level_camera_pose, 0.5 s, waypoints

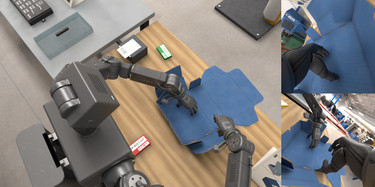R 282 1065 359, -3 98 22, -18 -22 96, 18, tips 13 17 90, 14 59 91, 5 36 61, -8 34 54, -18 33 49. L 177 1221 499, 1 100 0, -85 1 52, 68, tips 12 2 104, 17 -78 105, 3 -79 104, -10 -80 102, -23 -81 89. Base. Camera 2034, -4 90 44, 100 4 0
R570766340497598522482478596018t500500500i500500500m500500500r500500500l500500500 L544805375501600500415501552068t500500500i500500500m500500500r500500500l500500500 B500500500

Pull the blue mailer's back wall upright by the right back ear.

R591777351510599507464497593016t500502500i499501501m500500501r500500501 L544809375500600500415500552066t501497501i500499500m500500501
